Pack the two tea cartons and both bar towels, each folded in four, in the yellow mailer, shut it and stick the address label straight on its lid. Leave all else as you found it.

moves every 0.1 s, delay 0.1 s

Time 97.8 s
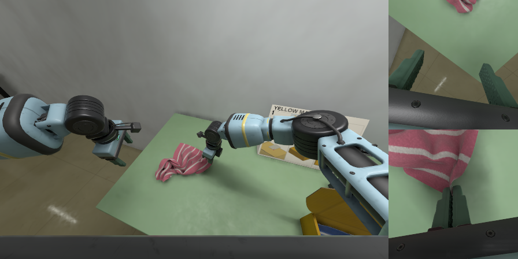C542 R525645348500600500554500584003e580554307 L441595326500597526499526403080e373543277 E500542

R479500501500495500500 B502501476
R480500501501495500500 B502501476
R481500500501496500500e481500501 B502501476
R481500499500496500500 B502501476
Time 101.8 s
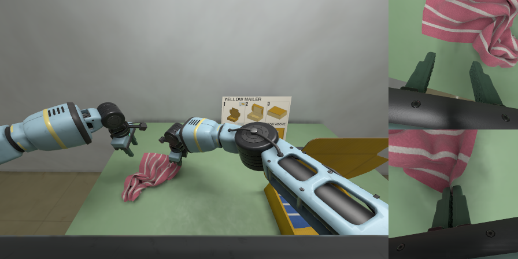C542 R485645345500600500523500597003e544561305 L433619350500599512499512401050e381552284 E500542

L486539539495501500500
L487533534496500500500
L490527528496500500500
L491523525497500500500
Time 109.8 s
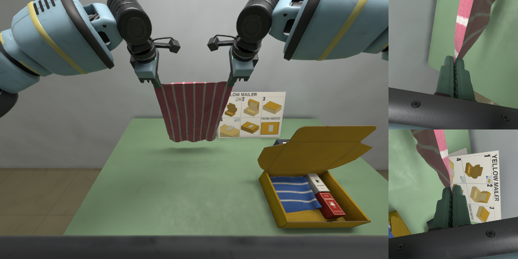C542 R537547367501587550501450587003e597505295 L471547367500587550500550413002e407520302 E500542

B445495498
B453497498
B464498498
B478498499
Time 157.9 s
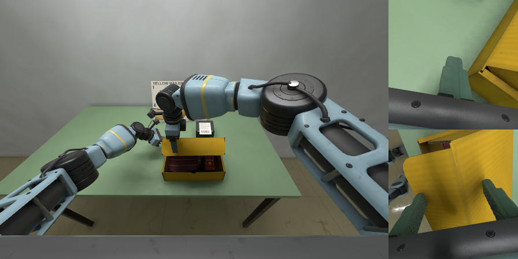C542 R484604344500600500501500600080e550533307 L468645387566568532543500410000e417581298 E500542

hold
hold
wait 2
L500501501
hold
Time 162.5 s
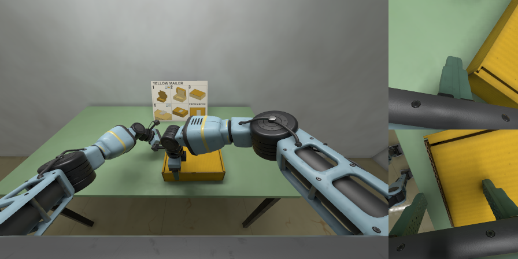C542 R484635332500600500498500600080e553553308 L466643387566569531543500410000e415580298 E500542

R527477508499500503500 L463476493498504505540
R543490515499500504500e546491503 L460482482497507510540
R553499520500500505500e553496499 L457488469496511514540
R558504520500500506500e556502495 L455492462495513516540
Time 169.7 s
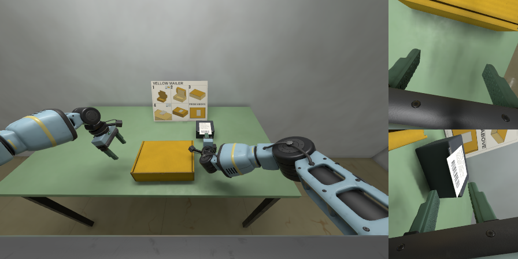C542 R521636384502528596501404528042e575573304 L412625354524597501502500400090e378555281 E500542

hold
R500501502500500500497
R500505512
R500509522
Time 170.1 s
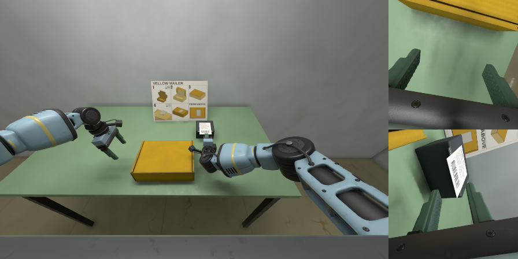C542 R521636385502528596501404528036e574573304 L412625354524597501502500400090e378555281 E500542

R500509524
R500506523
R500502522
R501500520
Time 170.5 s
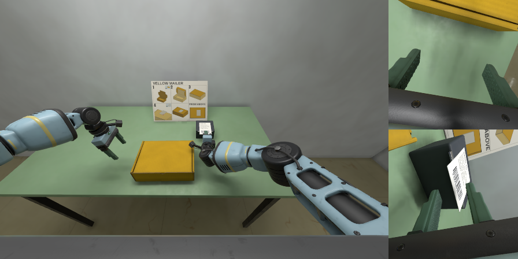C542 R521640396502528596501404528036e568577303 L412625354524597501502500400090e378555281 E500542

R501500511
R500500503
hold
R500499500500500500497
hold
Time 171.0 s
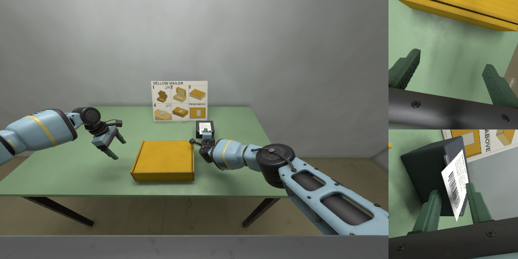C542 R522640400502528596501404528036e564579302 L412625354524597501502500400090e378555281 E500542

R500500500500500500497
hold
R500500500500500500497
hold
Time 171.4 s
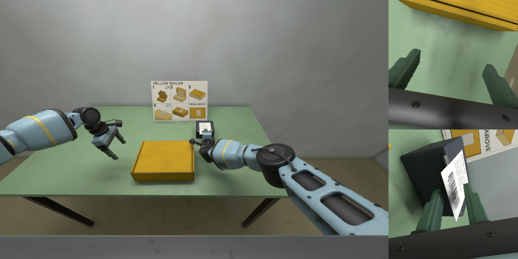C542 R521640400502528596501404528030e564579302 L412625354524597501502500400090e378555281 E500542

R500500500500500500497
hold
R500500500500500500497
hold
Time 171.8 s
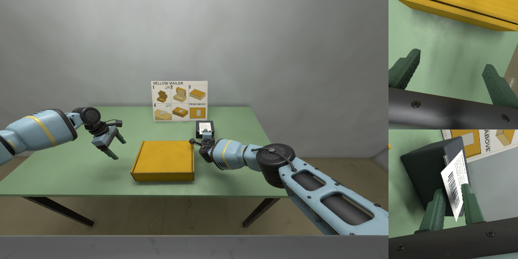C542 R521640400502528596501404528024e564579302 L412625354524597501502500400090e378555281 E500542

R500500500500500500497
hold
R500500500500500500497
hold
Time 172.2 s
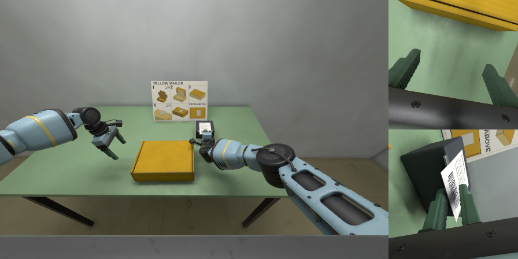C542 R521640400502528596501404528018e564579302 L412625354524597501502500400090e378555281 E500542

R500500500500500500497
hold
R500500500500500500497
hold
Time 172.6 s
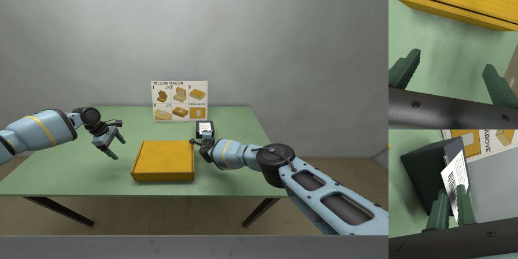C542 R521640400502528596501404528012e564579302 L412625354524597501502500400090e378555281 E500542

R500500500500500500497
hold
R500503500500500500497
hold
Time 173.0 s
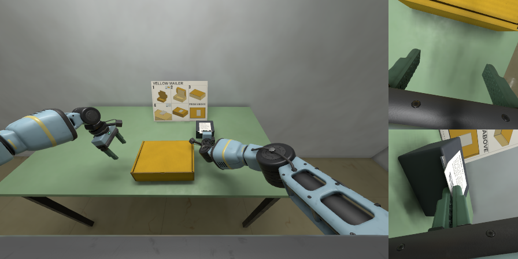C542 R521639400502527596501404527002e564579303 L412625354524597501502500400090e378555281 E500542

R500504499
R500497497498500500500
R500489493e513485507
R500480491e516479508
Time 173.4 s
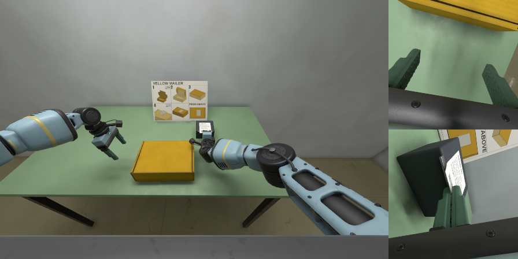C542 R521638400502526597501403526000e565578303 L412626354524597500502500400090e378555281 E500542

R500475492
R500470492
R499463491
R498462487e518471506
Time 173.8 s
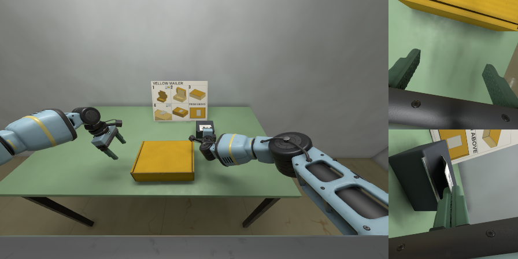C542 R521630396502527596500404527000e572569306 L412625354524597501502500400090e378555281 E500542

R496467481499500500500
R492478472
R489487463499500500500
R486495455498499500500e504494500
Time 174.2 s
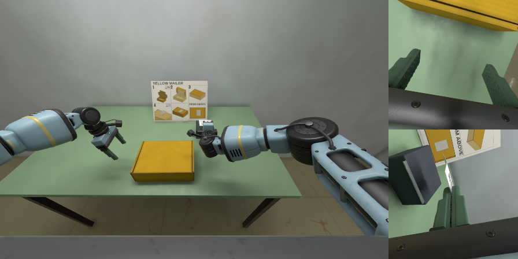C542 R520613387502528596500404528000e579558307 L412625354524597501502500400090e378555281 E500542

R484499452498499500500e499497500
R483501450498500500500e495502500
R483502450498500501500e492505501
R483502450498500501500e490507501
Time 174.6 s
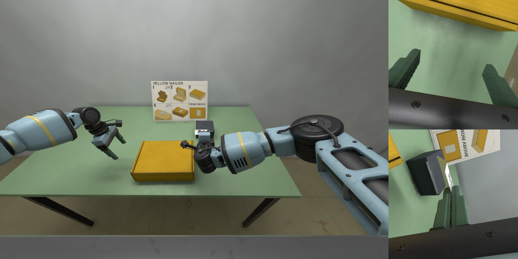C542 R513612367501531595500405531000e580557307 L412625354524597501502500400090e378555281 E500542

R484502453498500500500e488508500
R490500471
R496501490499500500500
hold
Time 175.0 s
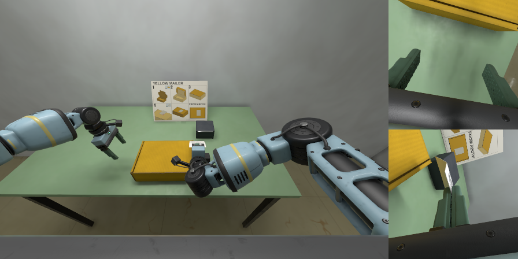C542 R507612349500533594500406533000e576560308 L412625354524597501502500400090e378555281 E500542

R500501501
L501503501
L507519501500501500500
L514536503
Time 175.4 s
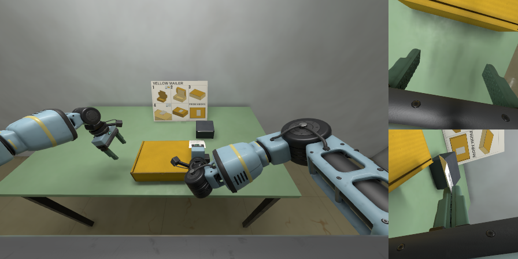C542 R507612348500534594500406534000e576560307 L412626354524597501502500400090e378555281 E500542

L517544504500502500500e516518513
L517543504e517517512
L517535502500501500500
L518525501
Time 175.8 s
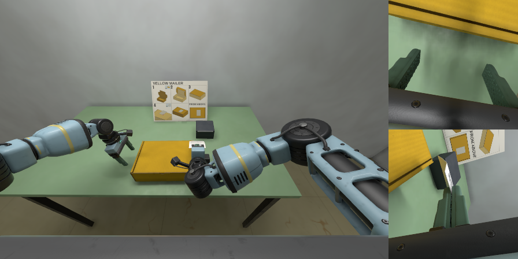C542 R507612348500534594500406534000e576560307 L418641355524597500500500400090e385563286 E500542

L520513501
L522505500
L528500500
L533500500
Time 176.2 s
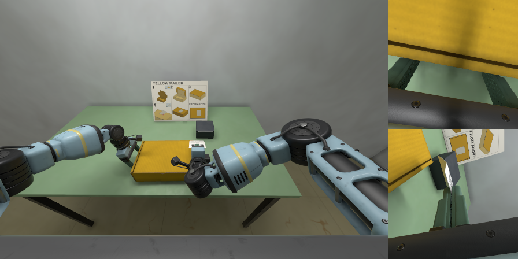C542 R507612348500534594500406534000e576560307 L428650356524597500499500400090e390567289 E500542

L536500500
L535500500e514499510
L535500499500501500500e515498511
L535499500
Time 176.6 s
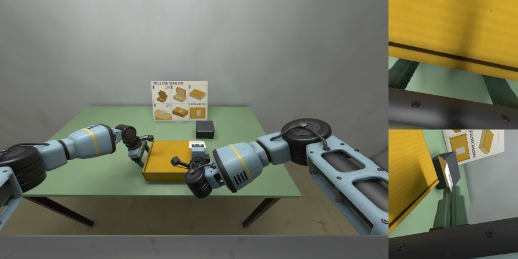C542 R507612348500534594500406534000e576560307 L443650356524597500499500400090e395568293 E500542

L534500500
L532499501
L527500500
L519498500500500500497
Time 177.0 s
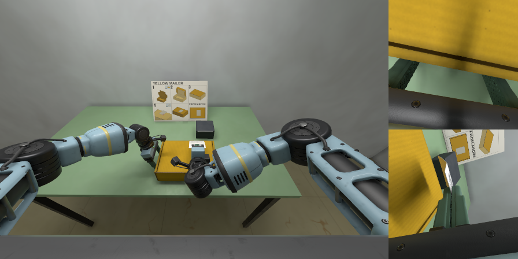C542 R507612348500534594500406534000e576560307 L457650356524597500499500400090e402568297 E500542

L503486500
L490471500500500500497e485482498
L489461500e483477497
L497456500500500499497e488477499
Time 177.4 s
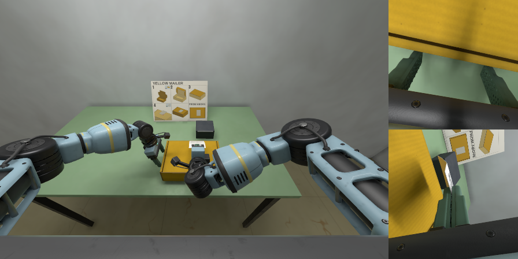C542 R507612348500534594500406534000e576560307 L461645356524597500499500400084e402565298 E500542

L504452501
L505456500500500500497
L503473499
L501491500499500500497
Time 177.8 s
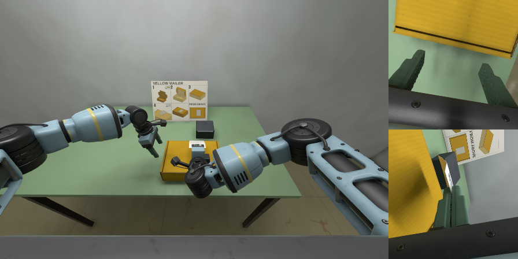C542 R507612348500534594500406534000e576560307 L460624356524597500499501400078e398555297 E500542

hold
L501500501500500500497
L500500500
L500500500500500500497
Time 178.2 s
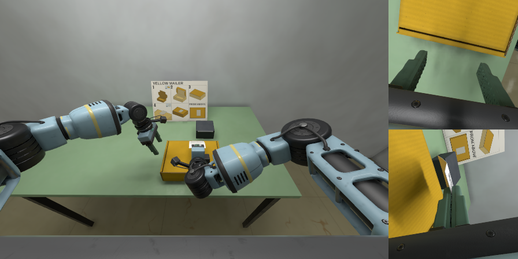C542 R507612348500534594500406534000e576560307 L460621356524597499499500400072e398554297 E500542

hold
L500501500500500500497
hold
L500500500500500500497
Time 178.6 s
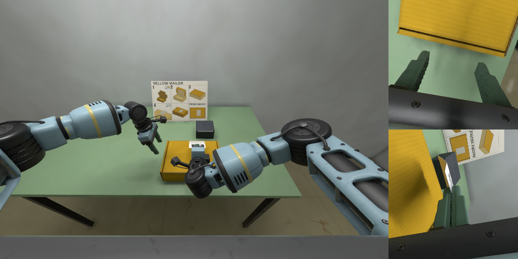C542 R507612348500534594500406534000e576560307 L460621356524597500499500400066e398554297 E500542

hold
L500500500500500500497
L500500500
L500500500500500500497
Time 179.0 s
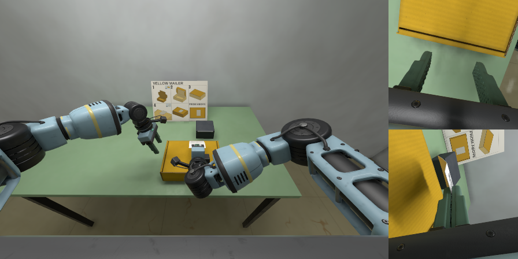C542 R507612348500534594500406534000e576560307 L460621356524597500499500400060e398554297 E500542

hold
L500500500500500500497
hold
L500500500500500500497
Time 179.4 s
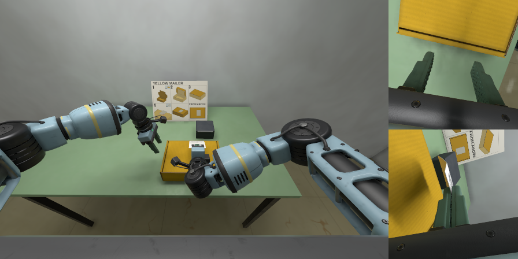C542 R507612348500534594500406534000e576560307 L460621356524597499499500400054e398554297 E500542

hold
L500500500500500500497
hold
L500500500500500500497
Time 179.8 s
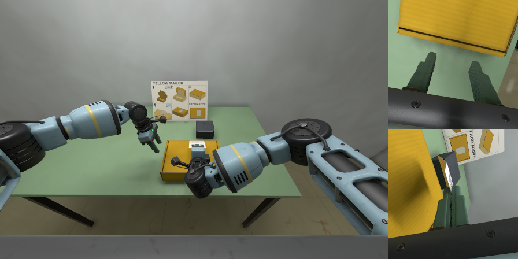C542 R507612348500534594500406534000e576560307 L460621356524597499499500400048e398554297 E500542

hold
L500500500500500500497
hold
L500500500500500500497
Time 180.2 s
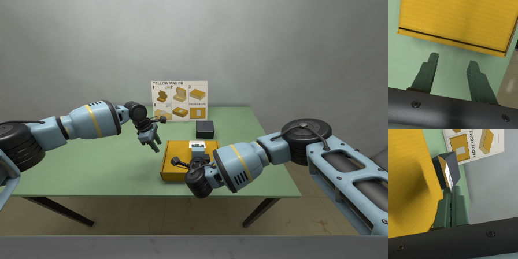C542 R507612348500534594500406534000e576560307 L460621356524597499499500400042e398554297 E500542

hold
L500500500500500500497
hold
L500500500500500500497
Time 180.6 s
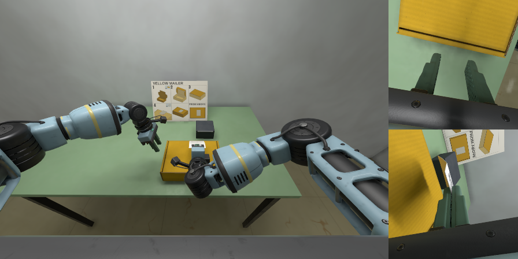C542 R507612348500534594500406534000e576560307 L460621356524597499499500400036e398554297 E500542

hold
L500500500500500500497
hold
L500500500500500500497
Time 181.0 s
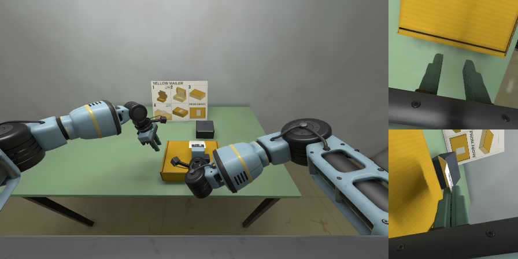C542 R507612348500534594500406534000e576560307 L460621356524597499499500400030e398554297 E500542

hold
L500500500500500500497
hold
L500500500500500500497
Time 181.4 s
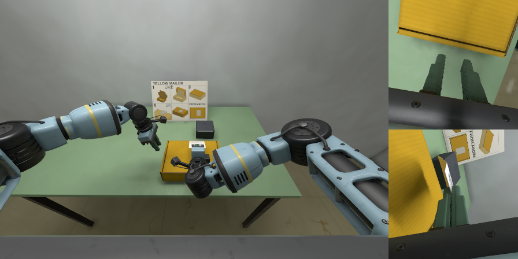C542 R507612348500534594500406534000e576560307 L460621356524597499499500400024e398554297 E500542

hold
L500500500500500500497
hold
L500500500500500500497
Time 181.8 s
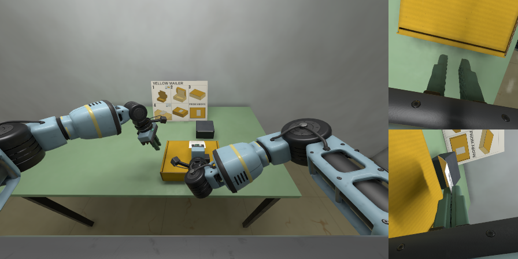C542 R507612348500534594500406534000e576560307 L460621356524597499499500400018e398554297 E500542

hold
L500500500500500500497
hold
L500500500500500500497
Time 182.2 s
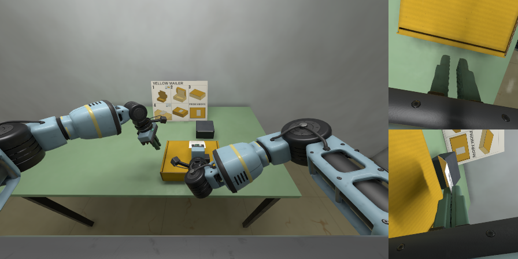C542 R507612348500534594500406534000e576560307 L460621356524597499499500400012e398554297 E500542

hold
L500500500500500500497
hold
R499504501 L505500501500500501500
